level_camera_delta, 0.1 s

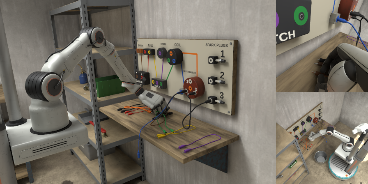R 118 555 1495, 32 91 27, 75 -7 -66, 0, tips 25 51 155, 26 78 157, 9 62 98, -14 58 87, -31 56 79. Base. Camera 1315, -2 26 97, 100 7 0

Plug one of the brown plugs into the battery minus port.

R500501500t501510496i502490495m500500500r500500499l500500500
